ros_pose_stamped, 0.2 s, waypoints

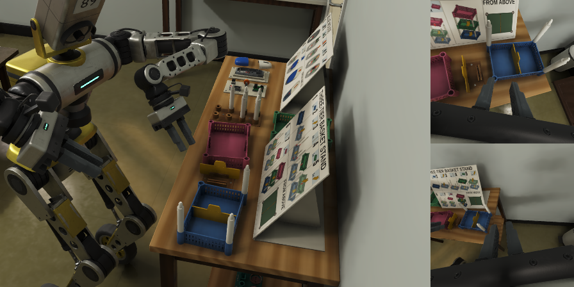R 456 -367 406, 63 43 -64, 56 -83 0, 15. L 408 34 177, 63 -9 -77, -13 -99 0, 29. Base. Camera 909 -804 920, -35 72 -60, 88 47 4
right_pose: {position: {x: 0.4560, y: -0.3667, z: 0.4063}, orientation: {x: -0.867, y: -0.263, z: -0.403, w: 0.124}}
right_gripper: {position: 0.0148}
left_pose: {position: {x: 0.4076, y: 0.0336, z: 0.1771}, orientation: {x: 0.940, y: -0.063, z: 0.335, w: 0.025}}
left_gripper: {position: 0.0289}
base: {forward: 0.0000, left: 0.0000, turn_left: 0.000}

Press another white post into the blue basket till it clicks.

right_pose: {position: {x: 0.4560, y: -0.3668, z: 0.4062}, orientation: {x: -0.868, y: -0.263, z: -0.403, w: 0.123}}
left_pose: {position: {x: 0.4086, y: 0.0900, z: 0.1893}, orientation: {x: 0.943, y: -0.022, z: 0.332, w: 0.007}}
left_gripper: {position: 0.0320}
